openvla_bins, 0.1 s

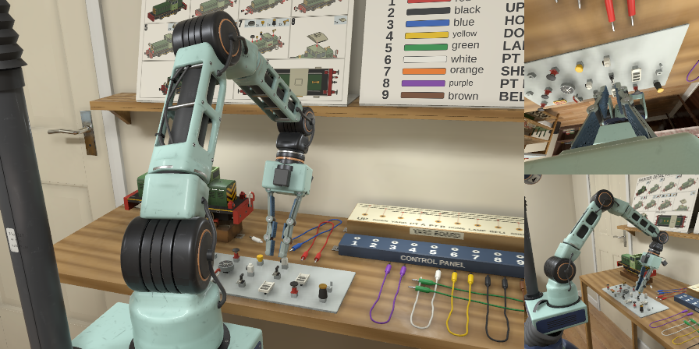R 32 157 1146, -15 98 -12, 94 11 -33, 17. Base. Camera 1376, -5 -95 -31

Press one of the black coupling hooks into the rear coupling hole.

128 130 127 125 131 127 31 128 128 128
